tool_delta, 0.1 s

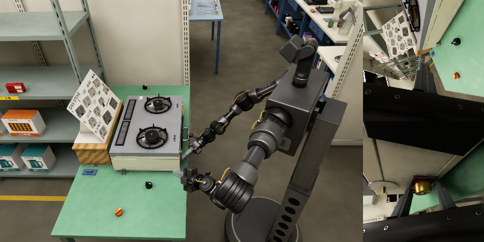R -29 1222 1075, -76 34 -56, 2 86 50, 48. L -62 1002 787, -71 33 62, -4 86 -50, 0. Base. Camera 2120, -2 65 76, 100 4 0

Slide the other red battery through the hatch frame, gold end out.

R498500499500500500502 L500500500 B500500500
